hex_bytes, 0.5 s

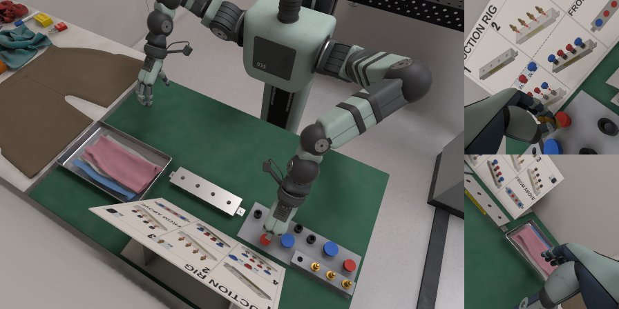R -236 626 608, 1 100 1, -50 1 -87, 81, tips 12 -11 103, 18 88 105, 4 90 105, -11 90 102. L 97 713 212, 1 100 -1, 49 0 87, 5, tips 13 -28 104, 20 -45 106, 6 -47 105, -9 -36 47. Base. Camera 802, -1 85 52, 100 1 0

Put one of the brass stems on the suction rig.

7FC7FF801800800800000800800800800800800800800800800800800B808A07F580680F801FFF800800800800800800800800800800800800800800800
